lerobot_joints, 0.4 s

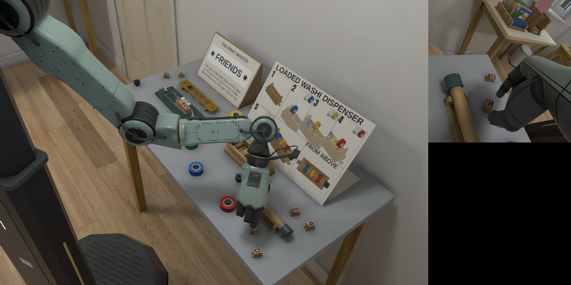R joints 67 30 68 -37 -103 95, 192 -574 61, 1 0 -100, -98 -19 -1, 17, tips 19 31 148, 20 82 150, 8 52 90, -13 48 79. Torso joints 705. Base. Camera -468 -767 996, 65 32 -69, 45 -89 1
{"j1.pos": 66.9, "j2.pos": 29.8, "j3.pos": 67.6, "j4.pos": -36.5, "j5.pos": -103.2, "j6.pos": 95.4, "grip.pos": 15, "thumb_x.pos": 19.4, "thumb_y.pos": 30.6, "thumb_z.pos": 148.4, "index_x.pos": 20.3, "index_y.pos": 81.9, "index_z.pos": 150.2, "middle_x.pos": 7.7, "middle_y.pos": 52.1, "middle_z.pos": 89.6, "ring_x.pos": -13.3, "ring_y.pos": 48.1, "ring_z.pos": 79.4, "t1.pos": 705.3, "forward.pos": 0.0, "left.pos": 0.0, "turn_left.pos": 0.0}

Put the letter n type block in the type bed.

{"j1.pos": 67.5, "j2.pos": 31.3, "j3.pos": 63.3, "j4.pos": -36.5, "j5.pos": -101.6, "j6.pos": 98.1, "grip.pos": 15, "thumb_x.pos": 19.5, "thumb_y.pos": 31.2, "thumb_z.pos": 148.5, "index_x.pos": 20.1, "index_y.pos": 82.1, "index_z.pos": 150.2, "middle_x.pos": 7.6, "middle_y.pos": 52.2, "middle_z.pos": 89.9, "ring_x.pos": -13.4, "ring_y.pos": 48.1, "ring_z.pos": 79.5, "t1.pos": 705.3, "forward.pos": 0.3, "left.pos": 0.0, "turn_left.pos": 0.0}
